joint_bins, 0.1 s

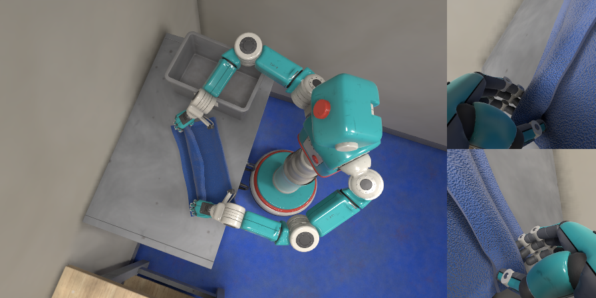R joints 111 68 -118 98 68 -48 38, 408 -276 23, -2 -9 -100, 100 3 -2, 22, tips 11 17 82, 14 49 83, 2 48 83, -10 49 82, -20 50 73. L joints 72 18 -62 72 58 -54 6, 473 -8 22, 13 -11 -99, -75 64 -17, 23, tips 11 -17 82, 14 -50 83, 2 -50 83, -9 -51 81, -19 -52 73. Torso joints 344. Camera 439 87 1033, -11 -23 -97, -90 44 0

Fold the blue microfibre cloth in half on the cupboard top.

128 128 128 128 128 128 128 172 128 131 128 128 125 128 127 126 129 128 130 128 128 130 128 128 128 128 128 128 128 128 173 128 124 129 128 130 128 128 130 128 128 128 128 128 127 128 128
